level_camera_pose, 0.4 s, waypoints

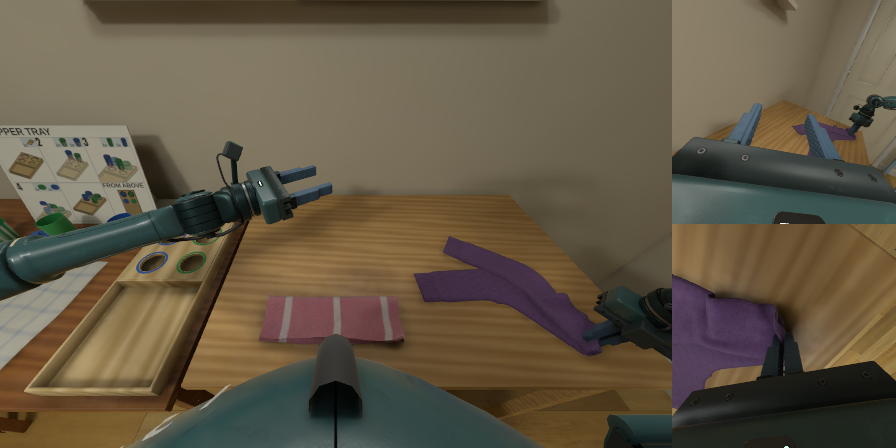R 527 480 175, -7 99 8, 65 11 -75, 4. L -36 235 378, 88 0 48, 48 2 -88, 60. Base. Head 0 43. Camera 595, 0 68 73, 100 0 0
R632620294493599508565511425004 L491559345588500548548502412060 B500500500 E500500

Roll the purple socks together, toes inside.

R627610296494600508564510424000
